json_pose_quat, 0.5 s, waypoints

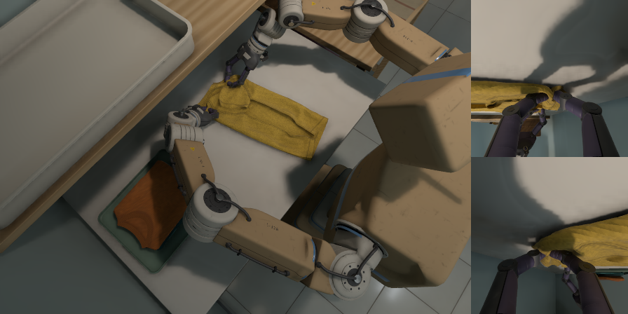R 619 -28 14, 28 61 -74, -91 42 0, 1, tips 0 -11 144, 0 6 143. L 605 99 14, 26 -62 -74, 92 39 0, 3, tips 0 12 144, 0 -8 143. Base. Camera 194 380 826, 27 -24 -93, -78 -63 -6
{"right": {"position": [0.619, -0.028, 0.014], "rotation": [0.305, -0.504, 0.784, 0.195], "gripper": 0.001, "thumb": [0.000, -0.011, 0.144], "index": [0.000, 0.006, 0.143]}, "left": {"position": [0.605, 0.099, 0.014], "rotation": [0.299, 0.515, 0.778, -0.198], "gripper": 0.003, "thumb": [0.000, 0.012, 0.144], "index": [0.000, -0.008, 0.143]}, "base": [0.000, 0.000, 0.000]}

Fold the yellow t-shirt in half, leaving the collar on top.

{"right": {"position": [0.619, -0.028, 0.010], "rotation": [0.303, -0.504, 0.785, 0.195], "gripper": 0.000, "thumb": [0.000, 0.018, 0.126], "index": [0.000, -0.031, 0.115]}, "left": {"position": [0.600, 0.097, 0.011], "rotation": [0.296, 0.515, 0.779, -0.200], "gripper": 0.000, "thumb": [0.000, -0.018, 0.126], "index": [0.000, 0.030, 0.115]}}
